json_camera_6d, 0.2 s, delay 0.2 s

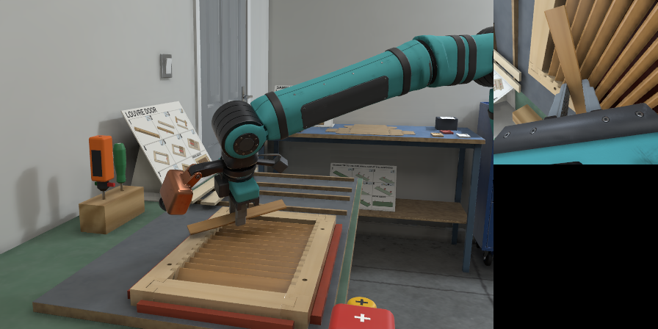R -20 105 1008, -2 75 66, 38 62 -69, 25. Camera 387, 0 -98 -20
{"arm": {"position": [-0.020, 0.105, 1.008], "rotation": [0.926, -0.232, 0.298, 0.377, 0.616, -0.692], "gripper": 0.025}}

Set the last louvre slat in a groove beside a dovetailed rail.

{"arm": {"position": [-0.022, 0.127, 0.888], "rotation": [0.995, -0.102, -0.020, 0.066, 0.764, -0.642], "gripper": 0.000}}
